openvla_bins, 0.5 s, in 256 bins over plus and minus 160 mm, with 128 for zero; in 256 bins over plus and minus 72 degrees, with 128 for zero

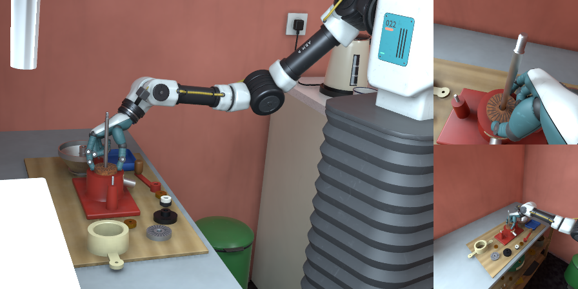R -279 52 1641, 1 99 -13, -98 -2 -20, 32, tips 16 13 124, 15 77 125, 6 44 66, -10 40 58, -21 40 53. Base. Camera 714, 8 -94 -33

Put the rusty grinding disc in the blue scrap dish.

133 74 109 128 128 128 46 128 128 128 128 128 128 128 129 127 127 129 128 128 128 128 128 128 128
